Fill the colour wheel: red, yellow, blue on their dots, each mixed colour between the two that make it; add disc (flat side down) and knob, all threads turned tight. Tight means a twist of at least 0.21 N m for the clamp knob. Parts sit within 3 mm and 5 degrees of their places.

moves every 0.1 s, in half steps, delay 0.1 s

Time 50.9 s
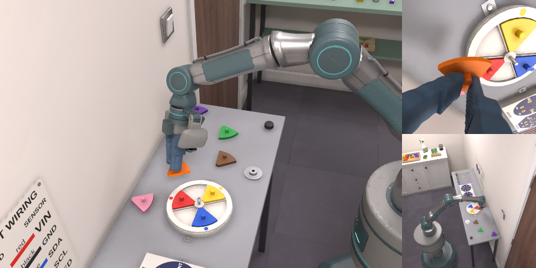C541 R476711448489593464554475420010e571620449

R539500476504432497500
R538498478505432496500
R538502480506432497500
R537508479506432498500
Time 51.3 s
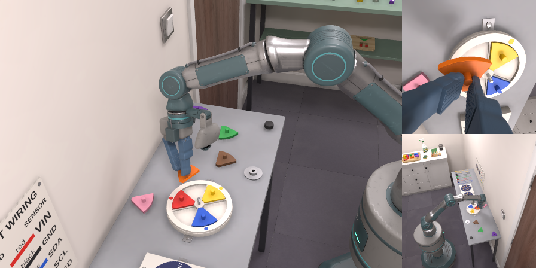C541 R483712444508594465584475452010e568623447

R536520479504434499500
R533536481504440498500
R523546487502456499500
R511542495502478500500
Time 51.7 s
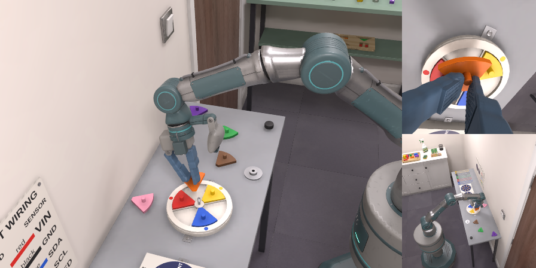C541 R489718440521594473596475490010e565626443

R506524499
R504508499
R502500500
hold
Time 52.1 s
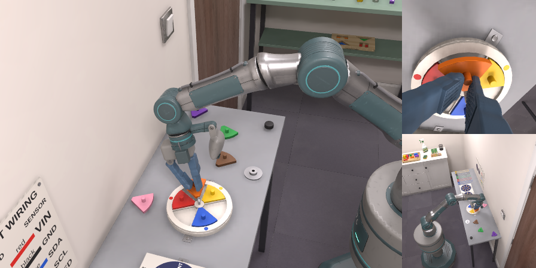C541 R489722440522594474597476492010e564626443

hold
R502504500500498498500
R504510499497498496500
R502514500497498496500
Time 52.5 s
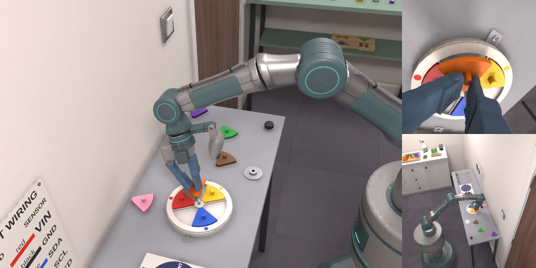C541 R490723440523594474596474493010e563628443

R502512500
R503506495
R505502491
hold
